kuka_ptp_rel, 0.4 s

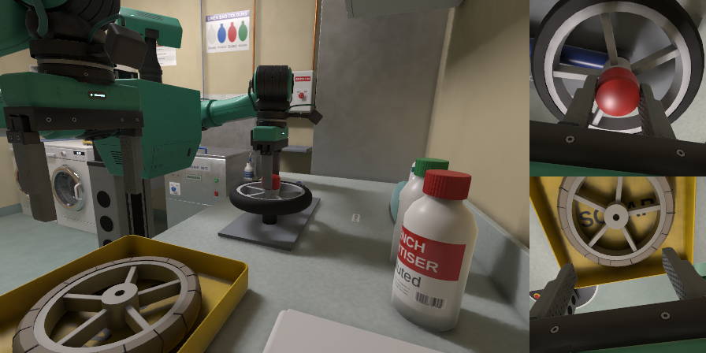R joints 106 88 -88 107 96 -107 24, 444 -550 159, 1 0 -100, -7 -100 0, 89. L joints 99 -12 -91 65 -81 91 -104, 552 -216 110, 1 0 -100, -2 -100 0, 42. Torso joints 586. Base. Camera 710 -753 248, -30 93 -22, 95 31 2

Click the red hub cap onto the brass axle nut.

R: PTP_REL {A1 -0.01, A2 -0.07, A3 -0.01, A4 -0.12, A5 0.00, A6 -0.01, A7 -0.04}
L: PTP_REL {A1 0.02, A2 -0.07, A3 0.02, A4 -0.16, A5 0.03, A6 0.05, A7 -0.09}
L: GRIP(31.9)
